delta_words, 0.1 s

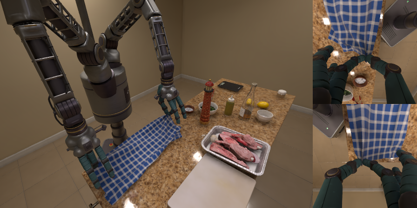R -372 659 494, 0 100 -1, 70 0 -71, 0, tips 0 -26 230, 37 124 232, 0 2 232, -37 124 232. L 47 657 921, 1 100 0, -71 0 71, 0, tips 0 18 232, 37 -124 232, 0 -9 235, -37 -124 232. Camera 1679, -3 53 84, 100 6 0

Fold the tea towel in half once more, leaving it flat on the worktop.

R left 3 up 46 near 1 tipaway 0t500514495i500501500m500480490r500500500 L up 47 tipaway 0t500482492i500499500m500527486r500500500
